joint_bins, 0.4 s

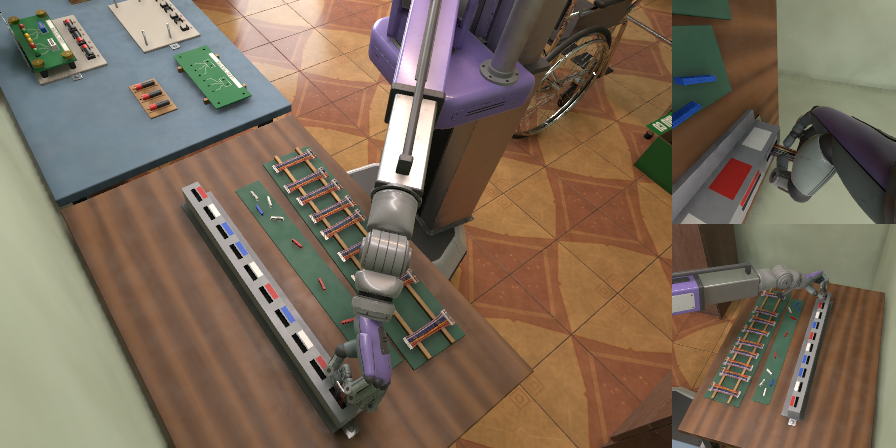R joints -52 81 167 -1 -20 -67, 576 636 869, 80 12 -59, -17 99 -3, 0, tips 17 34 104, 18 62 105, 7 35 81, -8 31 74, -18 32 66. Torso joints 607. Base. Camera 707 788 1593, -30 -50 -81, -90 43 7

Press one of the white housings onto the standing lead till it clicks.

128 128 128 128 128 128 26 128 123 129 127 133 128 128 129 130 128 129 130 127 128 129 128 128 128 128
